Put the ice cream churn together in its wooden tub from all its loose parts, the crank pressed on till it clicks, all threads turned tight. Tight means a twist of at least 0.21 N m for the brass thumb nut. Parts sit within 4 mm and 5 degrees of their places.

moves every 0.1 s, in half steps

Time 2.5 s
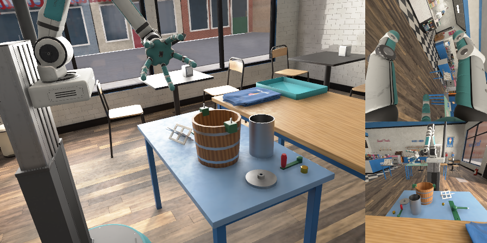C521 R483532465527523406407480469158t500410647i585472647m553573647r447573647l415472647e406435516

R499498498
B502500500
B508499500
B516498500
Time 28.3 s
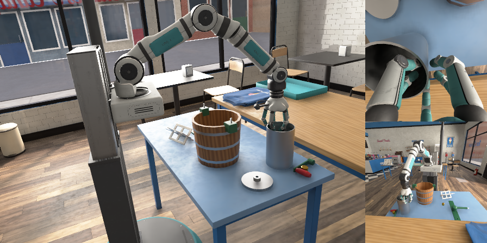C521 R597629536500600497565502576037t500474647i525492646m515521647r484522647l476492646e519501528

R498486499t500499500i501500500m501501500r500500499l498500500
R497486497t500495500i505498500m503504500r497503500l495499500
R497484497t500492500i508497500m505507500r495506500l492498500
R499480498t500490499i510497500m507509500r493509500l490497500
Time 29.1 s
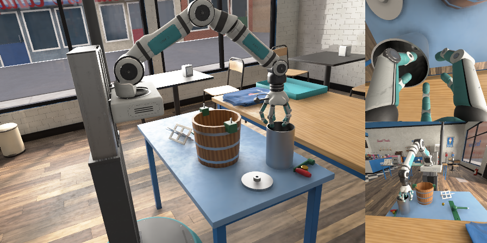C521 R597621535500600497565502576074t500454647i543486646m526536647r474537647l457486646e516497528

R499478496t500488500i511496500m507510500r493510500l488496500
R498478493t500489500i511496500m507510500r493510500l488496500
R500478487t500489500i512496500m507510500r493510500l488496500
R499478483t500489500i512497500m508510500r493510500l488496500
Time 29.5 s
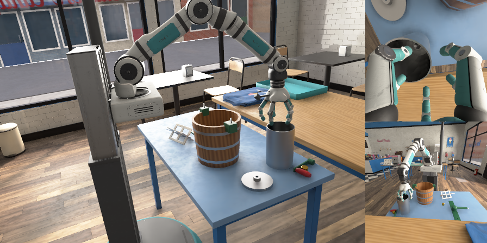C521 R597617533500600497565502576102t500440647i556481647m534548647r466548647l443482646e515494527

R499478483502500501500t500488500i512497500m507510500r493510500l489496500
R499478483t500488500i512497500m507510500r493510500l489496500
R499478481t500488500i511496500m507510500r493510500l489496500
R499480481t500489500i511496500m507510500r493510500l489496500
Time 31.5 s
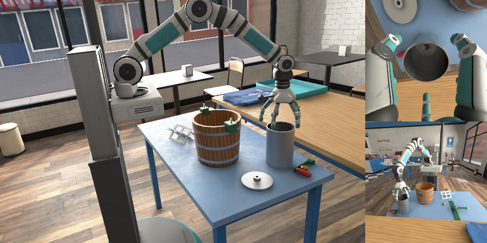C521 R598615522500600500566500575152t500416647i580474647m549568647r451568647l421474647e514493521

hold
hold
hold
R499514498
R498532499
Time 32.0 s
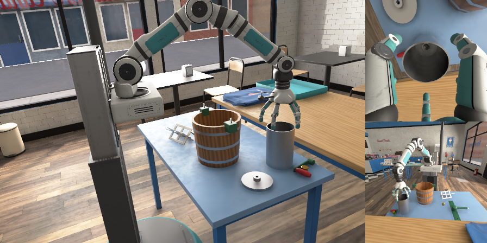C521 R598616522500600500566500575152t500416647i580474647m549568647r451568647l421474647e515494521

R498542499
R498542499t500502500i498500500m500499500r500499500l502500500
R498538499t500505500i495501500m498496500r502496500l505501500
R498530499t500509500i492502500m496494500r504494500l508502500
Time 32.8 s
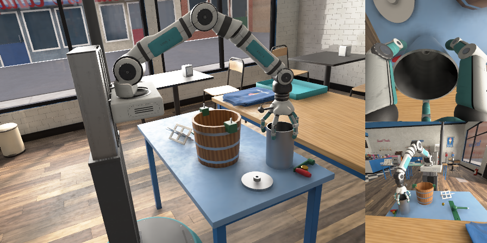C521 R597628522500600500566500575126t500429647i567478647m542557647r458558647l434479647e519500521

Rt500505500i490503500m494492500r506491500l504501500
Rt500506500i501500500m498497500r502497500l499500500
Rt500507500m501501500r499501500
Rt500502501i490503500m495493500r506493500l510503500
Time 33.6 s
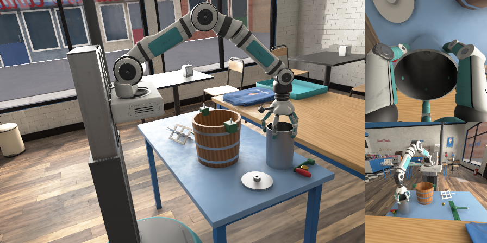C521 R598628522500600500566500575111t500435647i562480646m537551647r463551646l439480646e519501521

hold
Rt500533494i450517485m470459485r530459485l548516485
R498494499t500530495i453516487m472461487r528461487l546515487
R498476499t500529496i454515488m472462488r528462488l545515488
R498452499i455515488m473462488r527463488l544514489
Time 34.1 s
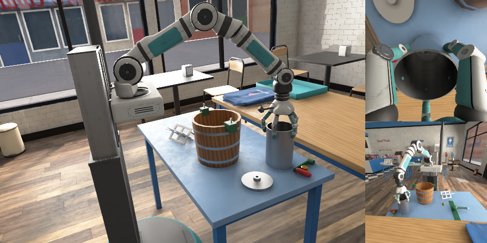C521 R597627522499600500566500575111t500435647i562480646m537551647r463551647l439480646e518500521

R491426502t500528496l543514489
R479404506500502500500
R462394514500504500500
R451394519501504498500
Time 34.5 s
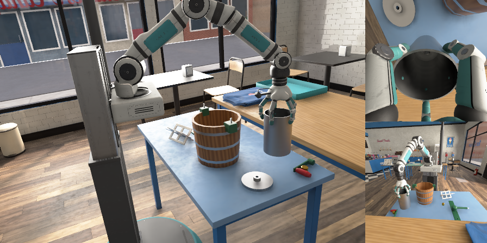C521 R593609523500600500567500574111t500435647i562480646m537551647r463551646l439480646e510487521

R446396521501504498500
R446396521499504496500
R446396519500504494500
R444396519502504494500
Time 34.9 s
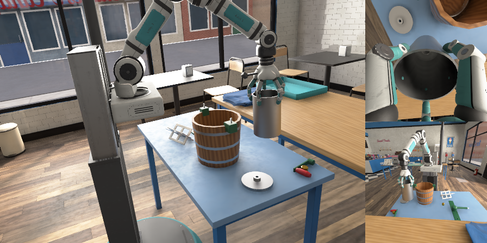C521 R582587528504600500570497572111t500435647i562480646m537551647r463551646l439480646e492470523

R444396521502504492500
R442398520503504490500
R435402522502502492500
R426414526502502494500i456516489m473463489l543515489
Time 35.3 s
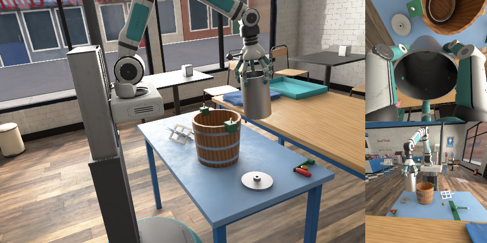C521 R569566533511599501571491570111t500435647i562480646m537551647r463551646l439480646e471459523

R413438532501500496500
R404464536501498502500
R399492539500496508500
R399514539498494512500
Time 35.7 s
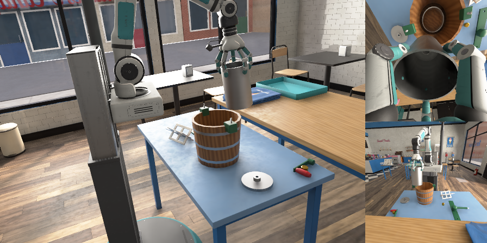C521 R549558541510599502570492571111t500435647i562481646m537551647r463551646l439480646e451454522

R401528537498492514500
R409536533498490514500
R437548521499492510500
R468558509500496506500
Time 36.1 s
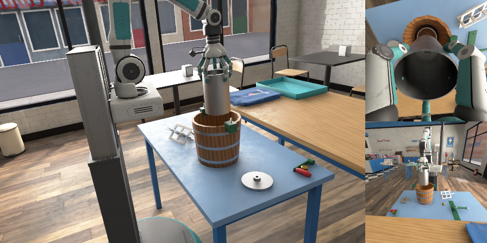C521 R530567548501600500566499575111t500435647i562481646m537551647r463551646l439480646e445454521

R491554503
R498540499
R499518498
hold
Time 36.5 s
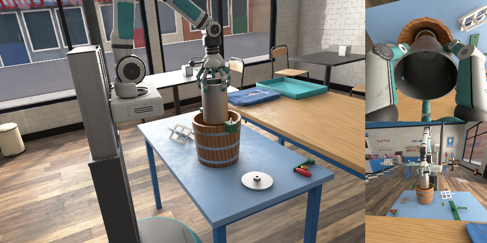C521 R529577549500600500566500575111t500435647i562481646m537551647r463551646l439480646e450454523

Rr528464489l542516489
hold
R499498498
R499518498
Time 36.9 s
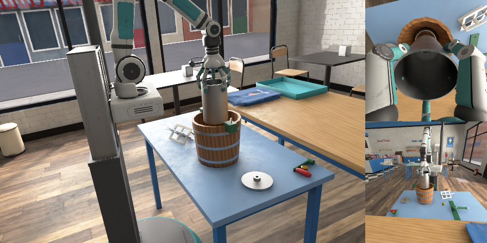C521 R529577549500600500566500575111t500435647i562481646m537551647r463551647l439481646e450454523

R499540498
R499562498
R501578498
R501588496
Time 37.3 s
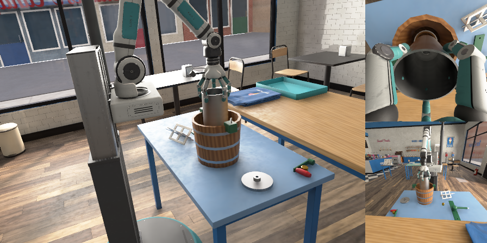C521 R529591549500600500566500575111t500435647i562481646m537551647r463551647l439481646e460456526

R499588496
R497582497
R497574497
R497558497498500499500
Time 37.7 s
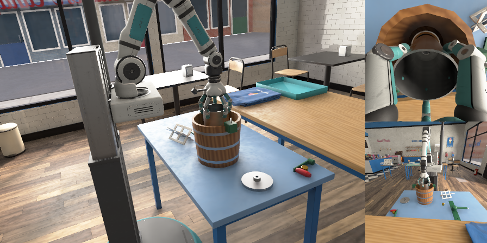C521 R529610549500600500566500575111t500435647i562481646m537551647r463551647l439481646e476462531

R499542498
R499534498
R499530498
R499526498
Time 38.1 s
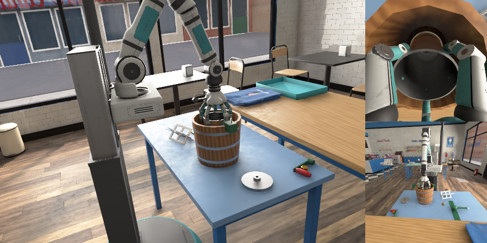C521 R529620549500600499566501575111t500435647i562481646m537551647r463551647l439481646e484467534

R499524498
R499512498
R499500498
hold
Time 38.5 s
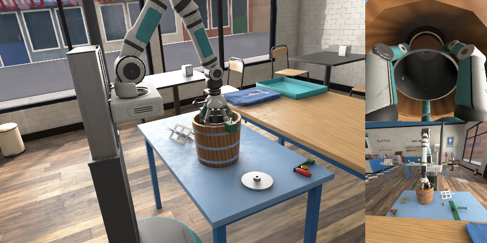C521 R529623548500600499566500575111t500435647i562480646m537551647r463551646l439481646e487469535

hold
R498502499t500521498i466513494m479471494r521471494l533512494
R498500499t500507500i488505500m493490500r507490500l511504500
Rt500499500i500500501m500500501r500500501l500500501
Ri501500500m500501500r500501500l499500500
Rm500501500r500501500
Rt500500501i501500500m500501500l500501500
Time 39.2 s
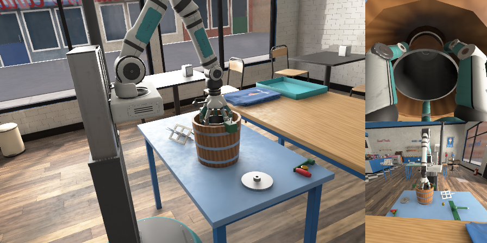C521 R529623549500600499566501575116t500433646i564480647m538553647r462553647l437480646e487469535

Rt500498500i502499500m502502500r499502500l498500500
Rt500494500i506498500m505505500r496506500l494498500
Rt500491500i508497500m506507500r493509500l490496500
Rt500493500m505507500l492497500
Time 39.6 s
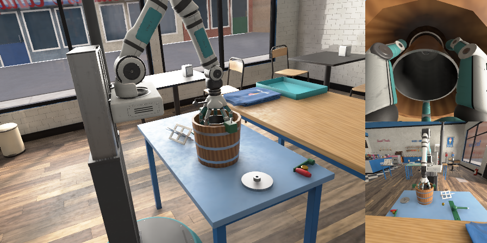C521 R529624549500600499566501575131t500426647i570478647m543558647r457559647l430477647e487469535

Rr497504500l496498500
hold
R499496498
R499478498
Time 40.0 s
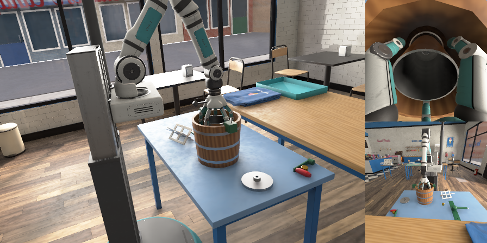C521 R529623549500600499566501575136t500424647i572477647m545561647r455562647l428476647e487469535

R498456499t500504500i499500500r500499500l501500500
R497434503501498498500t500508500i495501500m498497500r502497500l505502500
R494422513502494492500t500510500i492502500m496494500r504494500l508503500
R484426541506484481500t500510500i490503500m494492500r506492500l510503500
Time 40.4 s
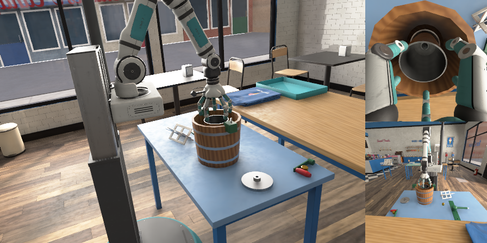C521 R528608551505600501563497577125t500432647i567478647m542558647r458558647l433478647e475462532

R474438572509472469500i489504500m494491500r507491500l511503500
R472448588511466464500t500504500i489504500m494491500r507491500l511504500
R471452591513466462500t500503500i489504500m494491500r507491500l511504500
R468454595514466469500t500504500i489504500m493491500r507491500l511504500
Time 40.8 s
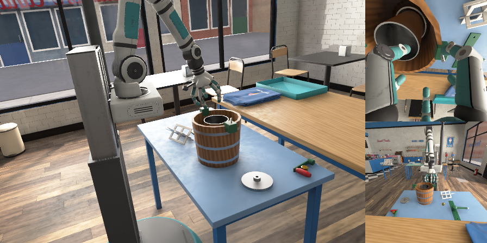C521 R523597571530595513538476589104t500438647i554482647m535548647r466547647l446482647e456456530

R463460597509466478500t500506500i489504500m493491500r507491500l511504500
R456476599503468484500t500507500i489504500m493491500r507490500l511504500
R447494599497466489500t500508500i488503500m493491500r507490500l512504500
R440516590492466493500t500510500i488503500m493490500r507490500l512503500
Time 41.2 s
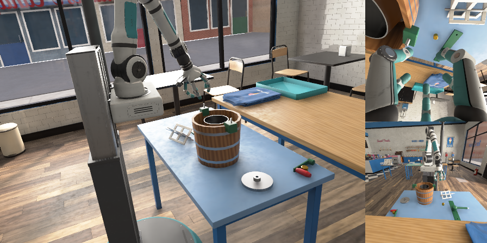C521 R513593593536591521512473596080t500446647i542487647m527537647r474537647l458487647e450455531

R434536582486468498500t500511500i488503500m493490500r507490500l512503500
R431552571483470501500t500511500i489504500m493490500r507490500l511503500
R430562560481472501500t500511500i489504500m493490500r507490500l511504500
R428568554482474499500t500511500i495502500m493490500r507491500l505502500
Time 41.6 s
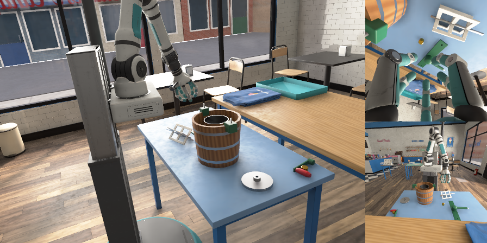C521 R497605609533593515490487599053t500460647i529491647m519526647r482525647l471490647e454459547

R428570554482476499500t500511500i494502500m496495500r504495500l506502500
R428570554477476499500t500512500i496501500m497496500r503496500l504501500
R430570554470476502500t500503499i495502498m496495498r503495498l505502498
R429568556461476503500t500513494i480506490m487483490r512483490l520507490
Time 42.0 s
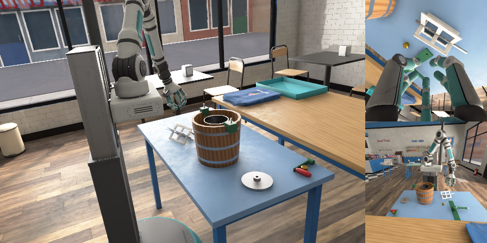C521 R482621621531595502472508596036t500471646i524492646m514520647r486519646l476492646e452470569

R429568556453478503500t500502500i499500500m499499500r500500499l501500500
R428568554451478502500t500502499i498501499m499498499r501499499l502500499
R428568552451478502500t500494503i509497504m506508504r494508504l491497504
R433564549456480501500t500500501
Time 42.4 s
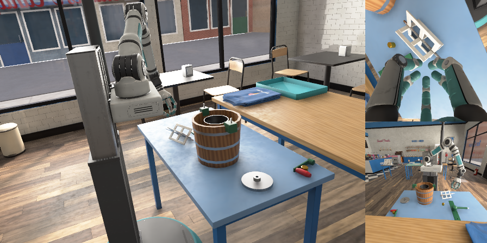C521 R466636632533590472457541581031t500473646i521493645m512517645r487517645l479493645e445490592

R438560548458482500500t500504499i495502498m497497498r503496498l505502498
R443558544463482497500t500513494i483506491m490486491r510486491l517506491
R451562538470482495500t500516492i477507487m486481487r514481487l523507487
R468556522480486496500t500496502i506498503m504505503r496505503l494498503
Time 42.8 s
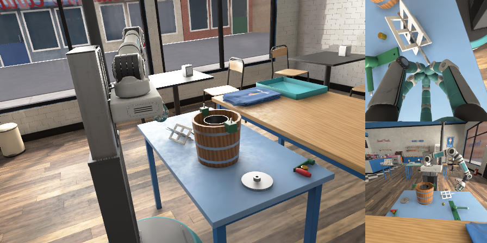C521 R454649641540579454449561561007t500485641i507496638m506508639r494508639l492496639e435517605

R494542498492494498500t500491505i515496507m509512507r491512507l485496507
R510524488
Rt500497502m504506503
R502500499
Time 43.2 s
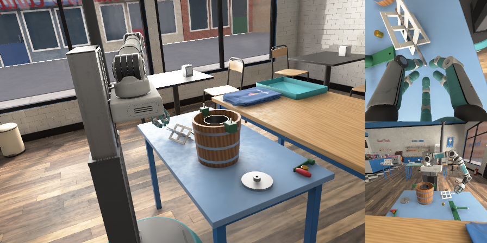C521 R455654640541578453449562559033t500475646i523493646m514520647r486520646l477492646e434524606

hold
hold
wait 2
R503498497
hold
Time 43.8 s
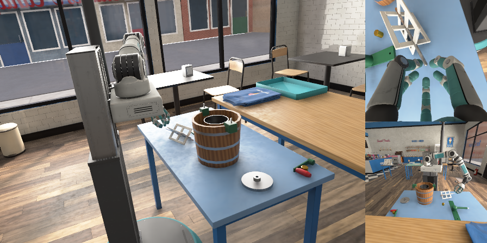C521 R455654640541578453449562559034t500475647i524492646m514520647r485520646l476492646e434524606

hold
hold
R505506489
R515512479
R521516473
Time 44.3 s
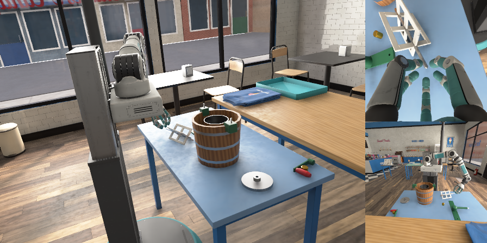C521 R457655638541578453449562559034t500475647i524492646m514520647r485520646l476492646e435524606

R521514473t500502500i499500501m499498500r501499501l501500501
R520512475t500505500i496501501m497496500r503497501l504501501
R516510480i496501500m497496500r503496500
R510506488t500505500i495502500m497495500r504495500l506502500
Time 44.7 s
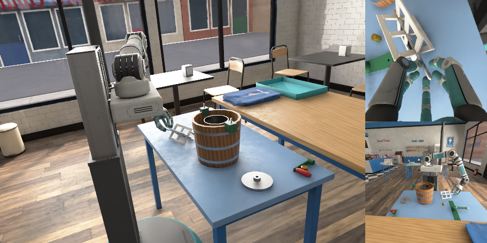C521 R461659633541578453449562559027t500479647i521493647m513517647r487518647l478493647e438523606

Rt500505500i494502499m497495499r504495499l506502499
Rt500505500i495502500m496495500r503495500l506502500
Rt500503500i495502500m496496500r503495500l506502500
Rt500499500i495502500m497496500r503495500l505502500
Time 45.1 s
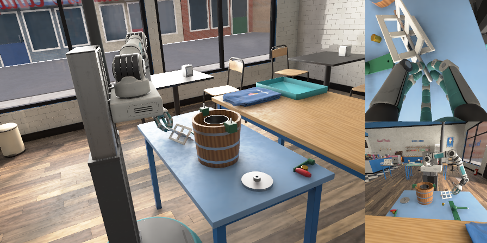C521 R461659632541578453449562559017t500482647i516495647m510513647r490513647l485495647e438524606

Rt500499499i495502500m500500499r504495499l506502499
Ri494502500r501499499l506502499
Ri494502500l506502500
Rt500506497i492502495m494493495r506492494l508503495
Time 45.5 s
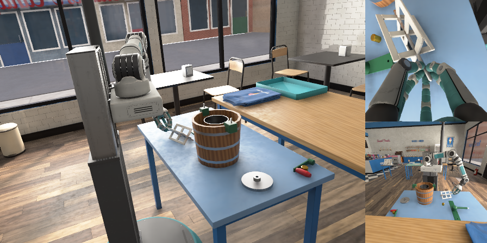C521 R461659632541578453449562559017t500481647i512497648m510513647r491512647l489496648e438524606

Rt500518490i476507481m483478483r517477482l524508481
Rt500527481i464511464m476468468r524467466l536512464
Rt500528479i461512460m474466462r526465460l539513459
R501496498l538512460
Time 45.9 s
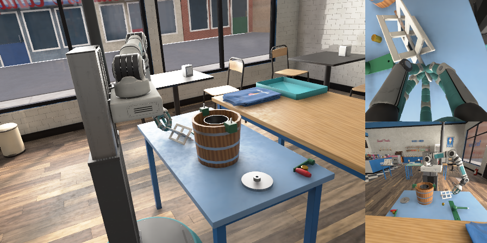C521 R461659632541578453449563559009t500487643i509497645m509510646r492509646l491497646e438524607

R502478494t500524482i462512462r526466460l538512461
R505454491t500522484m474468461r526466459
R510432488t500521485i463512463l537512462
R515416484501500502500
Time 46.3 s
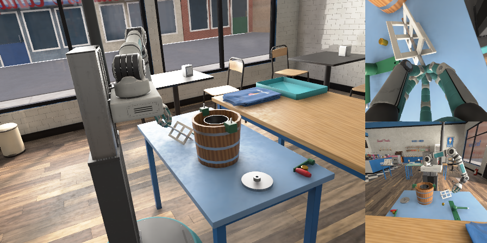C521 R463650631541578453449563559005t500490642i509497645m508508645r492508646l491497646e438515604

R522404475t500521484m475470464r526468461
R526400468i463513464m475471465
R530400463
R532398462r526469462
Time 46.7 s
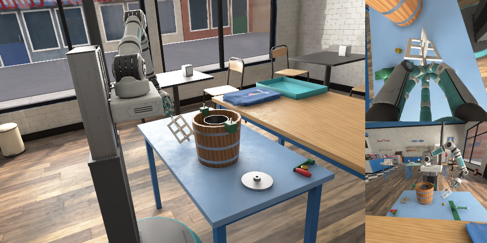C521 R468629625540579454448561560004t500491642i509496645m508507644r493507645l492496646e442496595

R533396460l536513463
R533394460500500500500i464513464m475472466
R532392462503502503500
R532390462507504506500
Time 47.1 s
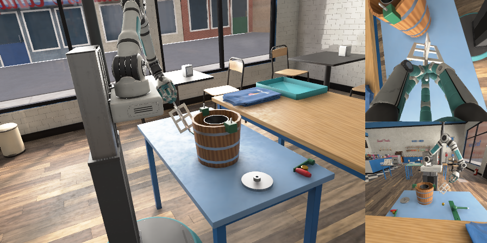C521 R475606616539581455447559561004t500491642i509496645m508507644r493507645l492496646e446477579

R532390462511504505500
R532388462513502504500
R530388461515502505500r526469461l537512463
R531388459518504503500i464512465
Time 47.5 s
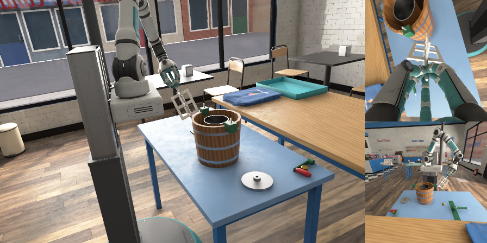C521 R482583608534587464446549568004t500491642i509496645m508507644r493507645l492496646e447461555

R533388460521504500500
R533390460521502498500
R536392456521504498500m475473466
R540398451521506498500
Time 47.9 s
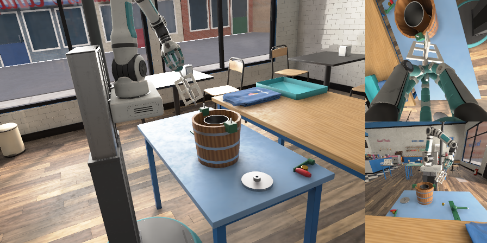C521 R490559600533592479448536577004t500491642i509496645m508507644r493507645l492496646e443454527

R552414438518510497500
R564432427513516498500
R572456419506520500500
R576478414499524502500
